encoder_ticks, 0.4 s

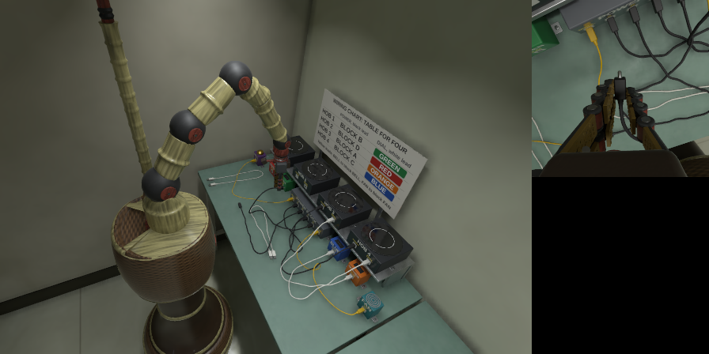R joints -20 33 11 104 -4 29 35, 570 190 192, 4 -2 -100, -20 -98 1, 15. Torso joints 377. Base. Camera 124 -779 1164, 27 71 -65, 95 -30 7
1818,2425,2178,3237,2005,2376,2449,15,377,0,0,2048

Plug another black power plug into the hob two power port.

1780,2538,2146,3080,2026,2436,2266,0,377,0,0,2048
